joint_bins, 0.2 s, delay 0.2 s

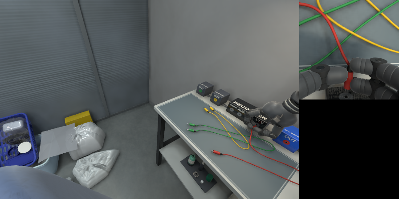R joints 108 33 -107 106 -61 15 90, 762 -28 32, 4 31 -95, 23 92 31, 2, tips 0 -13 159, 15 10 160, -15 12 160. Torso joints 453. Base. Camera 119 55 523, 58 55 -61, 69 -73 -1

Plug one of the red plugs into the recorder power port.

128 127 128 126 128 129 127 0 128 129 127 128 127 128 128 127 128 128 128 128 128
